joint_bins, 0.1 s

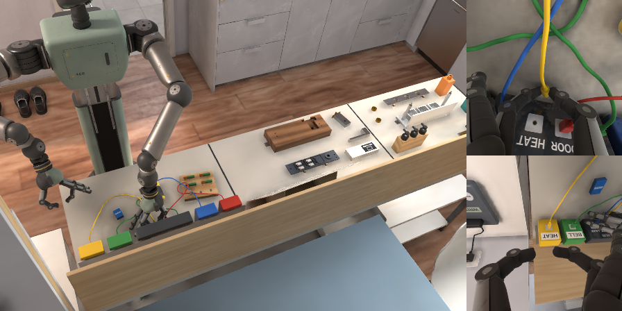R joints 101 62 -111 121 -49 -26 42, 589 -241 191, 58 16 -80, -18 98 6, 25, tips 0 -22 129, 23 102 129, 0 20 131, -23 102 130. L joints 86 11 -116 65 -52 -8 66, 683 69 22, 31 -3 -95, -14 99 -8, 8, tips 0 15 145, 23 -93 137, 0 -10 146, -23 -91 138. Torso joints 846. Base. Camera 1572 -81 1558, -56 30 -77, 39 92 7

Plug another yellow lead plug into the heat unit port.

128 128 128 128 128 128 128 50 128 128 128 128 128 128 128 128 128 128 128 128 128 128 128 128 128 128 128 0 128 128 128 128 130 129 128 128 128 128 130 129 128 128 128 128
